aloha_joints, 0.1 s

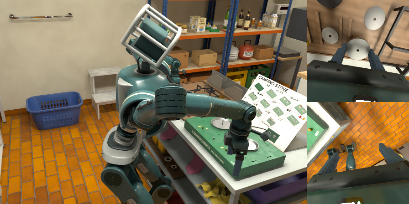R joints -23 130 23 115 -58 71 -144, 389 -304 1036, 0 0 -100, 0 -100 0, 110. L joints 68 124 -93 107 96 -66 7, 161 605 881, 0 1 -100, 43 -90 -1, 58. Torso joints 374. Base. Camera 144 -1110 1662, -6 89 -45, 100 9 4
[1.184, 2.163, -1.618, 1.869, 1.668, -1.150, 0.129, 0.53, -0.401, 2.275, 0.408, 2.015, -1.009, 1.236, -2.507, 1.00, 0.374, 0.000, 0.000, 0.000]

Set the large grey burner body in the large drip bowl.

[1.195, 2.202, -1.459, 1.923, 1.707, -1.310, 0.163, 0.44, -0.402, 2.275, 0.408, 2.015, -1.009, 1.235, -2.508, 1.00, 0.375, 0.000, 0.000, 0.000]
